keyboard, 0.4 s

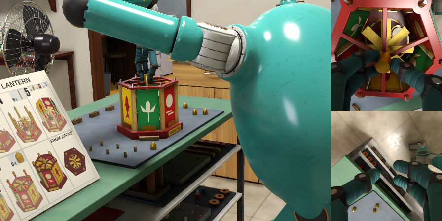R 429 196 1643, 0 100 0, 43 0 -90, 18, tips 0 -18 145, 12 17 146, -12 17 147. L -65 257 1394, -2 100 3, 49 4 -87, 12, tips 0 12 145, 12 -17 146, -12 -16 146. Base. Camera 445, -1 26 97, 100 4 0

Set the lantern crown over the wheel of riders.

L> r10 z6 thumb 0 16 6 index 0 -12 4 middle 0 -13 4
